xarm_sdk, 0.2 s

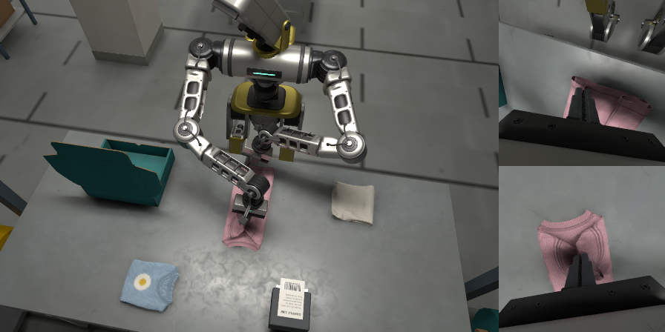R 510 -8 58, 15 -19 -97, 0 -98 19, 3. L 264 -35 40, 8 -36 -93, 1 93 -37, 3. Base. Camera 1004 83 1207, -53 -8 -84, -15 99 0
right.set_servo_cartesian([509.8, -7.9, 57.8, 169.1, -8.3, 1.5])
right.set_gripper_position(21)
left.set_servo_cartesian([263.7, -35.5, 39.9, -158.5, 4.6, -178.6])
left.set_gripper_position(24)
base.move(0.0, 0.0, 0.0)

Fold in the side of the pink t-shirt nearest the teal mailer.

right.set_servo_cartesian([509.7, 5.2, 46.8, 168.6, -8.1, 1.6])
right.set_gripper_position(30)
left.set_servo_cartesian([263.7, -29.6, 32.7, -155.8, 4.5, -178.4])
left.set_gripper_position(22)
